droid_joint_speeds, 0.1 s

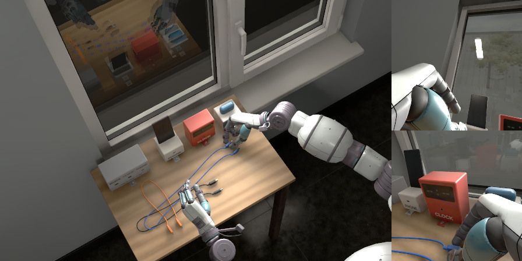R joints 78 30 -46 73 75 -49 21, 901 -79 19, -12 61 -78, 98 19 -1, 0, tips 23 43 153, 24 73 155, 8 54 93. L joints 46 37 -43 108 -65 -48 136, 791 149 98, 90 -34 -28, -43 -53 -73, 8, tips 22 -38 153, 24 -78 155, 8 -55 93. Torso joints 398. Base. Camera 81 417 1946, 43 -19 -88, -51 -86 -7

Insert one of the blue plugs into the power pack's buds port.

[0.01, 0.00, 0.00, 0.02, -0.01, -0.01, 0.02, 1.00, 0.001, -0.010, 0.002, -0.002, -0.015, 0.001, 0.000, 0.000, 0.000, 0.00, -0.04, -0.04, -0.10, -0.15, 0.10, 0.14, 0.93, 0.000, 0.000, 0.000, 0.000, 0.000, 0.000, 0.000, 0.000, 0.000, 0.000, 0.000, 0.000, 0.00]
